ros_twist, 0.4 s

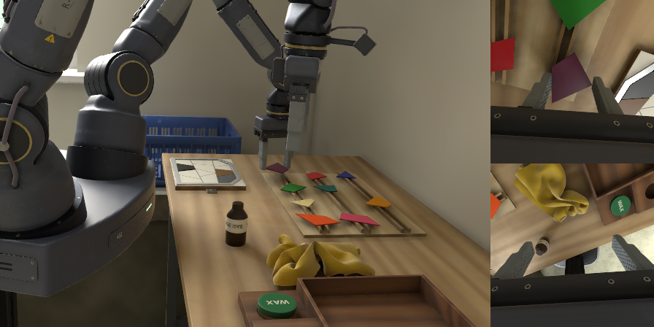R 445 -27 1046, 0 0 -100, 0 -100 0, 110. L 365 475 848, 0 0 -100, -84 -55 0, 57. Base. Camera 500 -893 1244, -15 95 -28, 98 17 7

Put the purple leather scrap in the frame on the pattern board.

right_twist: {linear: {x: 0.000, y: 0.000, z: 0.000}, angular: {x: 0.00, y: 0.00, z: 0.00}}
right_gripper: {position: 0.110}
left_twist: {linear: {x: -0.199, y: -0.106, z: 0.009}, angular: {x: 0.00, y: 0.00, z: 0.79}}
left_gripper: {position: 0.055}
cmd_vel: {linear: {x: 0.000, y: 0.000}, angular: {z: 0.000}}
